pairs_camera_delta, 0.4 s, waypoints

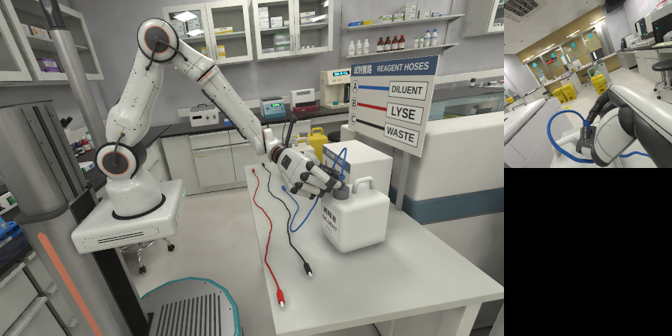R 250 44 610, 90 44 -8, -22 28 -93, 1, tips 29 49 155, 26 79 155, 9 64 89, -14 61 80, -31 59 73. Base. Camera 495, -11 -92 -38

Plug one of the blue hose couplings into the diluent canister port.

position x=-2 y=+14 z=+5 rotation rx=-1.0 ry=-0.1 rz=+0.6 grip=-1 thumb thumb_x=-1 thumb_y=+22 thumb_z=-11 index index_x=+4 index_y=-17 index_z=-10 middle middle_x=+0 middle_y=+0 middle_z=+1 ring ring_x=+0 ring_y=+0 ring_z=+0 little little_x=+1 little_y=+0 little_z=+0 | base forward=+0 left=+0 turn_left=+0.0
